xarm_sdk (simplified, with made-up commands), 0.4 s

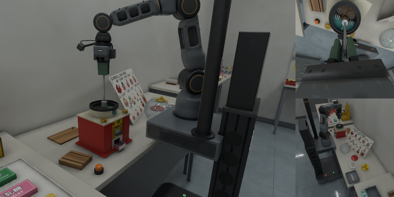R 351 274 333, 0 0 -100, 50 -86 0, 16. Base. Camera -221 855 464, 50 -82 -29, -85 -53 5
arm.set_servo_cartesian([351.3, 274.0, 333.4, 179.9, 0.2, 30.2])
arm.set_gripper_position(148)
base.move(0.0, 0.0, 0.0)

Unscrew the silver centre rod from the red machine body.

arm.set_servo_cartesian([351.7, 273.5, 332.9, 179.5, 0.2, -16.2])
